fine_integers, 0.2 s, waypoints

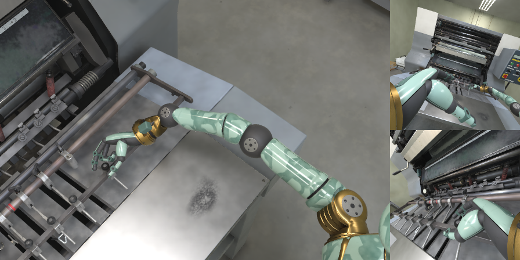R 575 -369 1066, 47 81 -35, 78 -57 -26, 17, tips 14 20 104, 13 63 105, 5 36 55. L 380 75 1346, -25 -85 -46, -95 30 -5, 81, tips 13 10 103, 18 -89 104, 3 -89 105. Camera 429 125 2176, -6 -46 -88, -100 10 2
57507,-36908,106584,-19751,-7952,-11597,1721,1387,1990,10436,1349,6326,10544,542,3617,5527,37999,7520,134608,12460,-17559,8185,8060,1268,1026,10333,1784,-8897,10428,342,-8946,10526

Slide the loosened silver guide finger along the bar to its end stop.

57199,-36704,108361,-20031,-7640,-11708,3915,1304,408,10440,1288,7491,10542,541,3616,6111,38062,7531,134587,12466,-17557,8187,8060,1267,1025,10333,1784,-8897,10428,342,-8946,10526
